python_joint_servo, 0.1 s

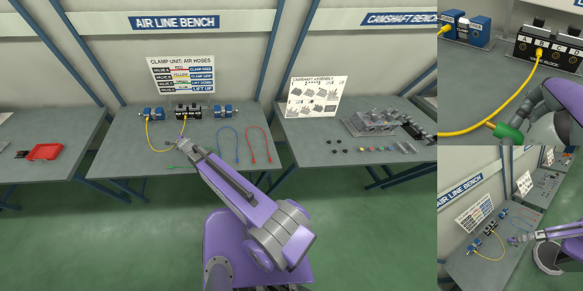R joints -38 74 61 -16 -31 62, 580 413 64, 3 44 -90, 100 -8 -1, 0, tips 18 35 106, 19 57 103, 6 33 78, -8 29 70, -16 30 61. Torso joints 707. Base. Camera 27 169 855, 57 -3 -82, -5 -100 0
arm.servo_j([-0.659, 1.292, 0.061, -0.273, -0.550, 1.077])
arm.gripper.move(0.000)
arm.move_thumb(0.018, 0.035, 0.106)
arm.move_index(0.019, 0.057, 0.103)
arm.move_middle(0.006, 0.033, 0.078)
arm.move_ring(-0.008, 0.029, 0.070)
arm.move_little(-0.016, 0.030, 0.061)
torso.move(0.707)
base.move(0.000, 0.000, 0.000)

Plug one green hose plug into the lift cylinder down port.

arm.servo_j([-0.610, 1.319, 0.086, -0.450, -0.631, 1.326])
arm.move_thumb(0.022, 0.063, 0.080)
arm.move_index(0.025, 0.034, 0.082)
arm.move_middle(0.006, 0.032, 0.074)
arm.move_ring(-0.008, 0.028, 0.066)
arm.move_little(-0.016, 0.030, 0.059)
